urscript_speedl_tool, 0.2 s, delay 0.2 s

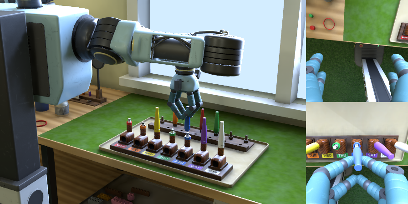R 95 486 1271, 0 100 -1, 84 -1 -54, 6, tips 19 -10 130, 19 12 130, -19 5 128, -19 -6 128. L -360 352 1480, 0 100 0, 89 0 -46, 112, tips 19 66 131, 19 -66 131, -19 -66 131, -19 66 131. Base. Camera 1439, 0 33 94, 100 1 0

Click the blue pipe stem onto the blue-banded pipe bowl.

speedl(in_tool([0.003, 0.001, 0.024, 0.00, 0.00, 0.00]), a=5) # right
rq_move(255) # right
set_thumb([0.000, 0.000, 0.000]) # right
set_index([0.000, 0.000, 0.000]) # right
set_middle([0.000, 0.000, 0.000]) # right
set_ring([0.000, 0.000, 0.000]) # right
speedl(in_tool([0.000, 0.000, 0.000, 0.00, 0.00, 0.00]), a=5) # left
rq_move(0) # left
set_thumb([0.000, 0.000, 0.000]) # left
set_index([0.000, 0.000, 0.000]) # left
set_middle([0.000, 0.000, 0.000]) # left
set_ring([0.000, 0.000, 0.000]) # left
set_base([0.000, 0.000, 0.00])
